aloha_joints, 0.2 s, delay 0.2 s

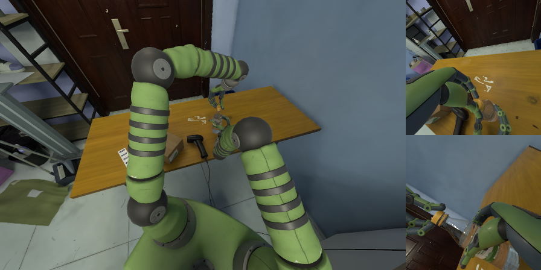R joints -52 71 -17 105 31 -72 82, 656 227 861, 62 79 0, 79 -62 0, 64, tips 15 0 146, 23 79 144, 6 79 144. L joints -11 33 8 88 -54 80 119, 657 217 968, 1 -12 -99, -13 -98 12, 28, tips 15 -20 147, 23 -63 144, 6 -63 144. Torso joints 365. Camera 42 34 1473, 57 27 -77, 43 -90 0
[-0.188, 0.568, 0.133, 1.531, -0.944, 1.401, 2.083, 0.24, 0.015, -0.020, 0.147, 0.023, -0.063, 0.144, 0.006, -0.063, 0.144, -0.905, 1.243, -0.297, 1.829, 0.533, -1.263, 1.429, 0.54, 0.015, 0.000, 0.146, 0.023, 0.079, 0.144, 0.006, 0.079, 0.144, 0.365]

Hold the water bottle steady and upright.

[-0.005, 0.412, 0.266, 1.751, -1.068, 0.902, 1.344, 0.11, 0.015, -0.025, 0.147, 0.023, -0.061, 0.143, 0.006, -0.060, 0.143, -0.905, 1.243, -0.298, 1.829, 0.531, -1.264, 1.431, 0.42, 0.015, 0.012, 0.148, 0.022, 0.067, 0.141, 0.006, 0.073, 0.143, 0.365]
